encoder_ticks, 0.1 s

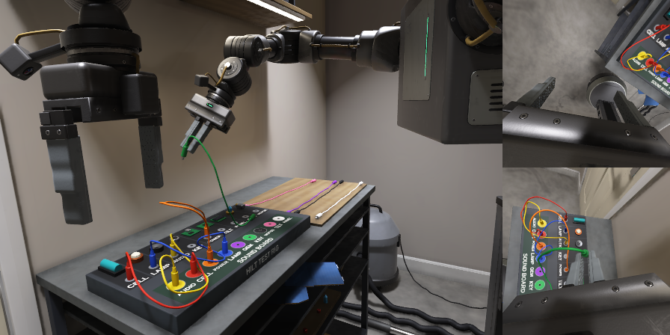R joints 101 22 -103 102 -46 -15 81, 617 -24 277, 46 45 -77, 89 -17 43, 11. L joints -48 134 40 108 -65 21 145, 490 401 284, 0 0 -100, 0 -100 0, 110. Torso joints 753. Base. Camera 276 676 364, 26 -95 -19, -97 -25 -5
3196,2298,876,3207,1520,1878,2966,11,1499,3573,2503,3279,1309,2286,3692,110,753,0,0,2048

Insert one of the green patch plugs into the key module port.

3111,2265,880,3182,1519,1799,3100,0,1499,3574,2503,3279,1309,2286,3692,110,753,0,0,2048
